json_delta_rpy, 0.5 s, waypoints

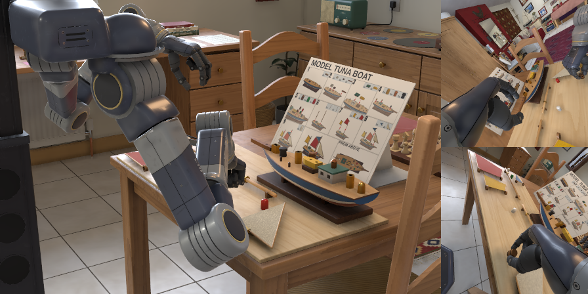R 359 -58 55, 0 0 -100, 70 71 -1, 5, tips 15 33 124, 15 62 126, 7 44 67, -9 41 60, -21 40 54. L 453 218 264, 22 -26 -94, -60 72 -34, 30, tips 15 -24 124, 24 -70 125, 7 -70 126, -10 -40 66, -21 -39 59. Base. Camera -359 -1230 651, 50 81 -32, 85 -52 -1

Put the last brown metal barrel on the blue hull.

{"right": {"position": {"x": 161.5, "y": 21.8, "z": 58.6}, "rotation": {"roll": 0.1, "pitch": 0.0, "yaw": 10.6}, "grip": 0.00, "thumb": {"thumb_x": 0.1, "thumb_y": 7.0, "thumb_z": -1.8}, "index": {"index_x": 0.9, "index_y": -6.5, "index_z": -1.6}, "middle": {"middle_x": -0.1, "middle_y": -0.1, "middle_z": -0.2}, "ring": {"ring_x": -0.1, "ring_y": 0.2, "ring_z": -0.1}, "little": {"little_x": 0.3, "little_y": 0.0, "little_z": -0.1}}, "left": {"position": {"x": 0.7, "y": 0.1, "z": -0.4}, "thumb": {"thumb_x": 0.1, "thumb_y": -0.7, "thumb_z": 0.0}, "index": {"index_x": 0.0, "index_y": -0.1, "index_z": 0.0}, "middle": {"middle_x": 0.0, "middle_y": -0.1, "middle_z": 0.0}, "ring": {"ring_x": -0.1, "ring_y": 0.1, "ring_z": 0.0}, "little": {"little_x": 0.3, "little_y": 0.0, "little_z": -0.4}}}
